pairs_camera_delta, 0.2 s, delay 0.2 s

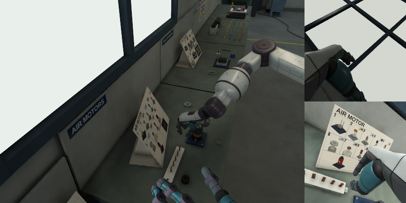R 177 176 1215, -7 80 60, -85 -36 38, 7, tips 22 38 153, 24 76 155, 9 55 92. L 74 167 459, -51 -62 60, 76 0 65, 119, tips 21 14 152, 30 -130 154, 6 -130 154. Base. Camera 1003, -2 -82 -58

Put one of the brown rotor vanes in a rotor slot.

R: position x=-12 y=+51 z=+39 rotation rx=-0.5 ry=+1.1 rz=+0.7 grip=+1 thumb thumb_x=+0 thumb_y=+0 thumb_z=+0 index index_x=-1 index_y=+2 index_z=+1 middle middle_x=+0 middle_y=+0 middle_z=+1 | L: position x=-1 y=+0 z=+1 | base forward=+0 left=+0 turn_left=+0.0
